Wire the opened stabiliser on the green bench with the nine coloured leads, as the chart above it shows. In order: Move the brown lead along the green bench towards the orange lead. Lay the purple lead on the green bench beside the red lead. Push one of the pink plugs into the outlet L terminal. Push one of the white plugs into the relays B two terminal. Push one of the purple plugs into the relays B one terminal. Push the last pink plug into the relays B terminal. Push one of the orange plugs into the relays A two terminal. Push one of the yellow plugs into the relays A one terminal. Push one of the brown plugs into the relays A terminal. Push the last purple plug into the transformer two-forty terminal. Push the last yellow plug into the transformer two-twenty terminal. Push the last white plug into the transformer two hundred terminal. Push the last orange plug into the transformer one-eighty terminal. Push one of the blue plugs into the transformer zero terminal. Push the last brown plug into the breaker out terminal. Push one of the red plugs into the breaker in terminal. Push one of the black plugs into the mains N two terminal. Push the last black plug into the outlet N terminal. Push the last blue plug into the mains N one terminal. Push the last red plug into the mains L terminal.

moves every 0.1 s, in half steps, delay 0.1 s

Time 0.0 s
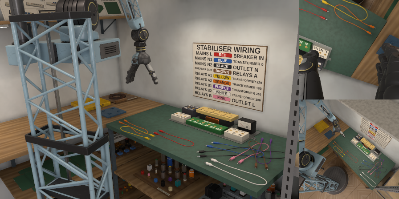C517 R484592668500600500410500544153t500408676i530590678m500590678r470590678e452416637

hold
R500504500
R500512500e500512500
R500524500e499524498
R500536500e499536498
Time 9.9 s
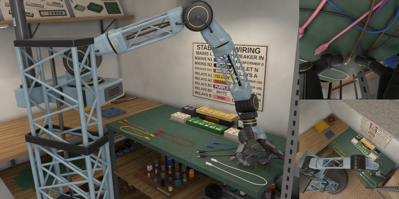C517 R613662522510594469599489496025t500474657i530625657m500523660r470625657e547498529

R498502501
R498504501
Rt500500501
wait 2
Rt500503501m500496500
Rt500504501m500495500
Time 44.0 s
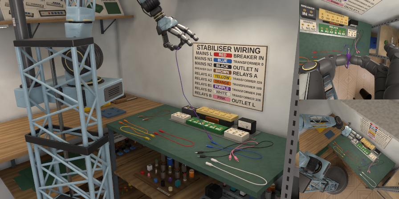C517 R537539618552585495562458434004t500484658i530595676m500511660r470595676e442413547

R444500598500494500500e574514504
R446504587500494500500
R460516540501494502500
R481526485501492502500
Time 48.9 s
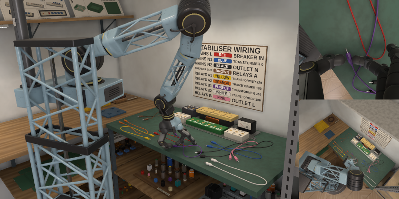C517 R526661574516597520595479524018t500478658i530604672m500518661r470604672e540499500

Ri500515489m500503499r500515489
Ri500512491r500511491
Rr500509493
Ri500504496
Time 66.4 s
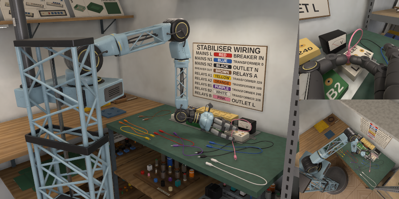C517 R606649604596525487486501401004t500484659i530595677m500511661r470594676e532516608

Rt500516490m500476484
Rt500518488m500474481
hold
Ri500500499m500474482
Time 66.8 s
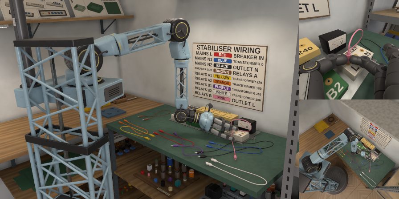C517 R606649604596525487486501401003t500484659i530595677m500510661r470594676e532516608

Rt500513491i500508496m500481487r500508496
R500500500t500503496i500520488m500496495r500517491
R503498500t500496499i500528482m500506499r500522487
R507498500t500495499i500522484m500508499r500517489
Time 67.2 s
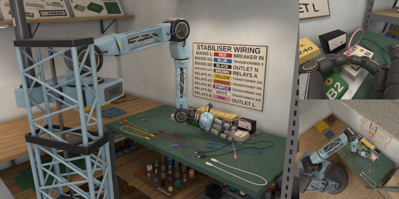C517 R606649604596526487486501401004t500484659i530607670m500511660r470605670e532516608

R512496499500500503500t500495499i500512491m500509500r500513491
R513496497t500497500i500505496m500505501r500509493
R509496498500500503500t500499500m500501501r500506495
hold
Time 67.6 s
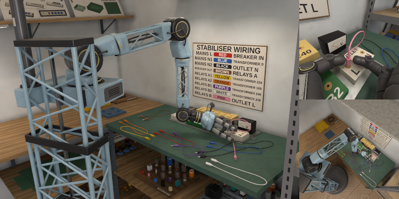C517 R608649604595527487486500401016t500479658i530625657m500519660r470622659e532515607

R500500500m500499500
hold
Rt500503500m500498500
R500500500t500505500m500495500
Rt500505500m500495500
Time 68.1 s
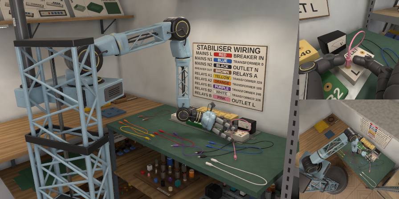C517 R608649604595527487486500401015t500480658i530625657m500518660r470624657e532515607

Rt500504500m500494500
Rt500501499m500496498
Rt500507495i500497503m500487492r500495505
Rt500512491i500493506m500479485r500493506
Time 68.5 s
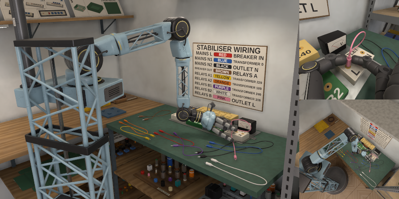C517 R608649604595527487486500401008t500483659i530625657m500514661r470624657e532515607

Rt500514491i500492507m500477484r500493506
Rt500514492i500492506m500477485r500492506
Ri500492506r500492506
R500500500i500492506m500477485r500492506
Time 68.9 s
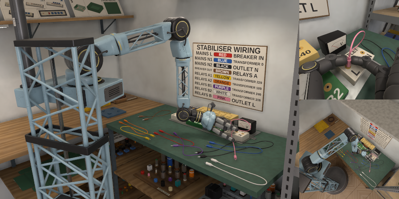C517 R608649604595527487486500401005t500484656i530617664m500512659r470617664e533515607

R500506500i500492505r500492505
R497512500i500493505r500492505
R497516500
R497520500i500496502r500493504
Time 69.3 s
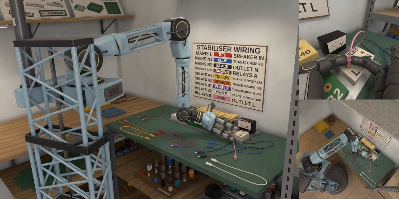C517 R608649604595527487486500401005t500485656i530607670m500512659r470607671e533515607

R497520500i500501499
R497520500
Ri500498501r500497501
hold
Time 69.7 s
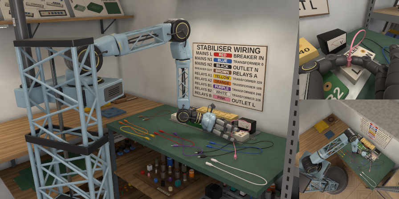C517 R608651604595527487486500401005t500485656i530606671m500513659r470601674e533517607

Rr500497501
Ri500497502r500496502
hold
hold
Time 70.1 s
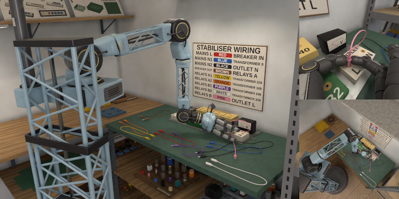C517 R608651604595527487486500401005t500485656i530602673m500513659r470597675e533517607

R497506500
R497500500i500501499
R497498500
R497496500
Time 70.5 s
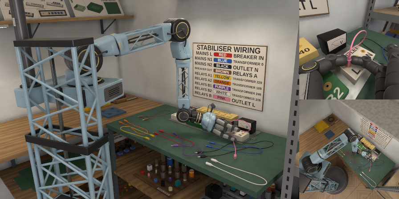C517 R608650604595528487486500401005t500485656i530601674m500512659r470595676e533516607

Rt500514493i500498501m500476485
hold
hold
Rt500512493i500501499m500479486r500502498
R499500498t500504497i500511493m500491493r500514492
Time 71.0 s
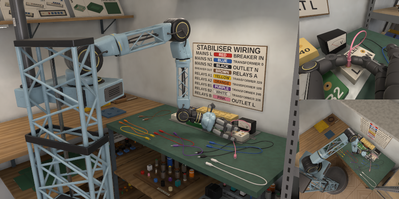C517 R608650604595527487486500401005t500485657i530600674m500512660r470595676e533516607

Rt500494501i500520487m500505499r500517491
R497500500t500490502i500520486m500510500r500523486
R496498501t500490503i500513490m500511501r500518487
R491496502t500493501i500506494
